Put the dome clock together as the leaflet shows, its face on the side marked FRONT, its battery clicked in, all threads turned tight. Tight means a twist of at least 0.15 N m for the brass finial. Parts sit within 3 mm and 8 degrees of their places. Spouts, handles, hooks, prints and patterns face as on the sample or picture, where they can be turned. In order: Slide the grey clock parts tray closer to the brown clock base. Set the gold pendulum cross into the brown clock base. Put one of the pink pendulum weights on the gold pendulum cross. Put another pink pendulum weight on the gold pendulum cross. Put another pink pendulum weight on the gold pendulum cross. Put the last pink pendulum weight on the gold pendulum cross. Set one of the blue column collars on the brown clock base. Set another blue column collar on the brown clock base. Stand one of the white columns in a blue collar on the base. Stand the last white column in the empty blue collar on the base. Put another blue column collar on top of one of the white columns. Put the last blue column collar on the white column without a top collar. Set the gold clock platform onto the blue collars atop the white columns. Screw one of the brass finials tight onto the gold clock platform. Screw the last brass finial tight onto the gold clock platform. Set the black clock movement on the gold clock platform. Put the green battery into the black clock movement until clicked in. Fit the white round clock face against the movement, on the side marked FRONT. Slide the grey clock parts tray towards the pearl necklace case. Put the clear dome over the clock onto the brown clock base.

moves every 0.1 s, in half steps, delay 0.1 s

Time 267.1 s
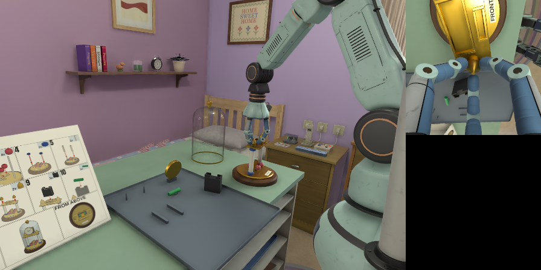C516 R548574477501600500527499404019t500483647i515509647m485509646e581454419

Rt500499499i500500499m504498500
Ri500500499m504498500
Rm504498500
Rt500502499i495497498m502498498
Rt500505498i491495496m506496496
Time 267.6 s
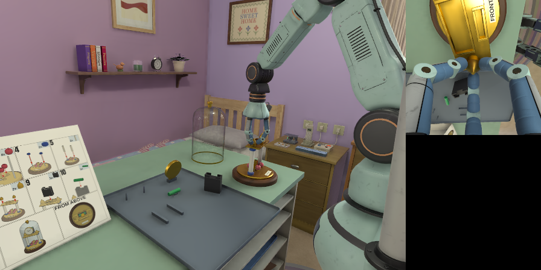C516 R548574477501600500527499404017t500482646i515509647m488507647e581454419

R500500500500504500500
R500500500500538500500
R500500502500582500500
R500500502500604500500
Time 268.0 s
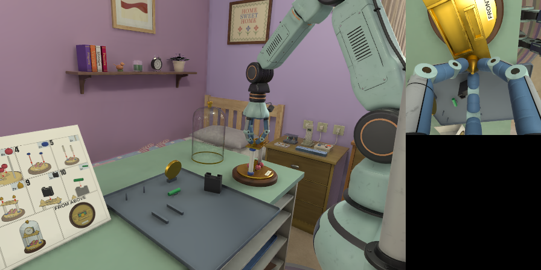C516 R548573477501600499506499400013t500483646i513507646m489506645e581454419

R500500500500608500500
R500502500500610500500
R500502500500610500500
R502502500500610500500i495497498
